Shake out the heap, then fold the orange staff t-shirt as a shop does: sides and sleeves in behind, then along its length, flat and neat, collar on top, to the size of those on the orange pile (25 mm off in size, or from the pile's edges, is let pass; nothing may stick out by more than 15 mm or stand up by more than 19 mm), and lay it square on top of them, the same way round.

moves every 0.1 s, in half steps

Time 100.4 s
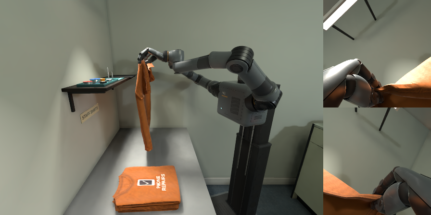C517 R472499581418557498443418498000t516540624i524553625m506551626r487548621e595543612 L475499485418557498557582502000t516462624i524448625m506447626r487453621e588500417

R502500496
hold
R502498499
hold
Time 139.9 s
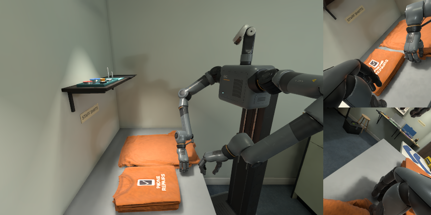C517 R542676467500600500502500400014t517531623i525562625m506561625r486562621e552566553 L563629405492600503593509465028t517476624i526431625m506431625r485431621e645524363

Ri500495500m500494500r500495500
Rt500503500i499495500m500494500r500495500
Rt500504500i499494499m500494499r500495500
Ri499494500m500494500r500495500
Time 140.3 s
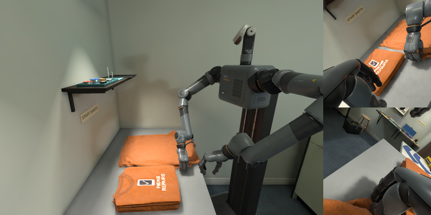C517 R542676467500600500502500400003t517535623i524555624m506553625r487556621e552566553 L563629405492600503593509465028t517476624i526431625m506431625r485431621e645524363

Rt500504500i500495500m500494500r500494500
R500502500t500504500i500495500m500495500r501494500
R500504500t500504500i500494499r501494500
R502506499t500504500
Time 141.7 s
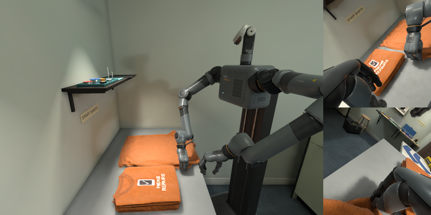C517 R542677467500600500502500400000t516543624i524550625m506547625r487548621e552566553 L563629405491600503593509465028t517476624i526431625m506431625r485431621e645524363

hold
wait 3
R501504495
R504504486
R504504479
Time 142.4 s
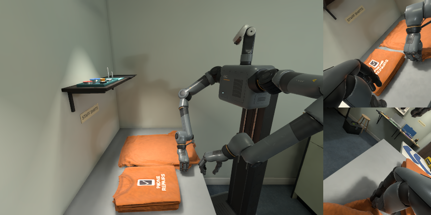C517 R543677465500600500503500400000t515543624i524550625m506548625r487548621e552567552 L563629405491600503593509465028t517476624i526431625m506431625r485431621e645524363

R505502476
R506502478
R506502478
R508502477
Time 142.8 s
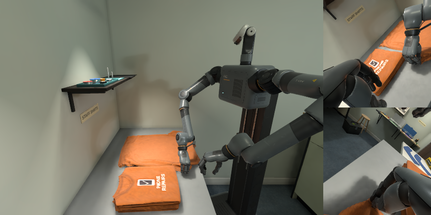C517 R544677460500600500503500400000t516543624i524550625m506548625r487548621e552568548 L563629405491600503593509465028t517476624i526431625m506431625r485431621e645524363

R507502475
R505502476
R505504476
R506502478
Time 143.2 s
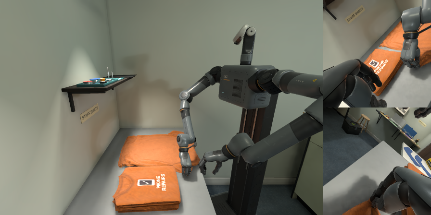C517 R545677455500600500503500400000t515543624i524550625m506548625r487548621e553569544 L563629405491600503593509465028t517476624i526431625m506431625r485431621e645524363

R506502478
R504502484
R504502491
hold
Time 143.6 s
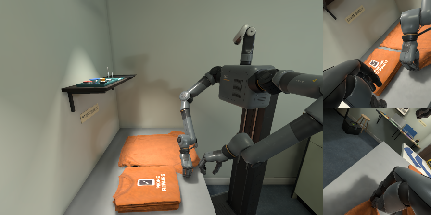C517 R546677452500600500502500400000t515543624i524550625m506548625r487548621e553570542 L563629405491600503593509465028t517476624i526431625m506431625r485431621e645524363

hold
hold
R499498503
R500492504
R499484505
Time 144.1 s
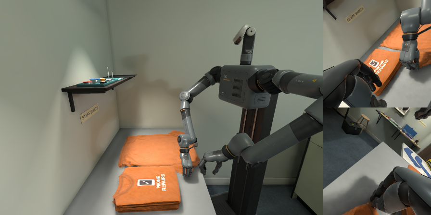C517 R546676452500600500502500400000t516543624i524550625m506548625r487548621e553569543 L563629404492600503593509465028t517476624i526431625m506431625r485431621e645524363

R499480505
R500478507
R500478507
R499480505t501499500i500500499m500503500r500504500
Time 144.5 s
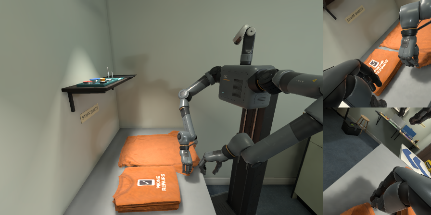C517 R545671454500600500502500400000t516543624i524550625m506548625r487548621e552567546 L563629405492600503593509465028t517476624i526431625m506431625r485431621e645524363

R499482505i500502500
R500486504m500503500
R500490504t501509497i500495498m500499499r500501500
Rt501510497i499493498
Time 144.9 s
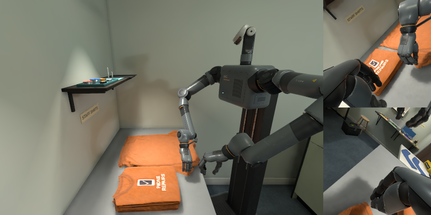C517 R545668455500600500502500400000t516543623i524552625m506550625r487552621e550565548 L563629405492600503593509465028t517476624i526431625m506431625r485431621e645524363

Rt501506498i500495498m500499499
Rt501501500i500498499m500500499
Rm500501500
Rt500501499
Rt500502499m500499500
Rm500499500
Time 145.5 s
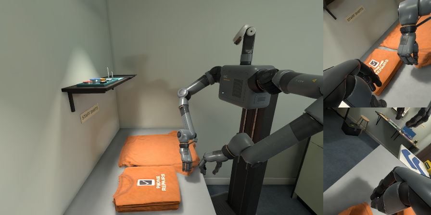C517 R545668455500600500502500400000t516542623i524553625m506551625r487552621e550565548 L563629405492600503593509465028t517476624i526431625m506431625r485431621e645524363

Rt500503499i500497499
hold
hold
hold
Ri500498499
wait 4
R500498504t500500499i500499500m500501500r500502500
R502498511t500491500i501509501m500507500r499510501
R500498516t500482501i502518501m500517501r499515500
